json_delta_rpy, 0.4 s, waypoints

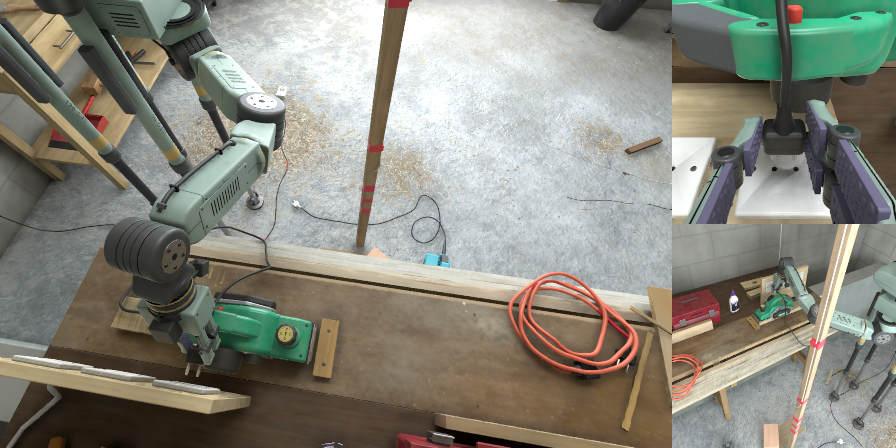R 459 -674 183, 0 -34 -94, 100 0 0, 33. Camera 707 -706 781, -7 45 -89, 99 15 0

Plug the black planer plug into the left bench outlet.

{"arm": {"position": {"x": 0.9, "y": -14.0, "z": 2.2}, "rotation": {"roll": -0.5, "pitch": -0.1, "yaw": 0.0}, "grip": 0.15}}
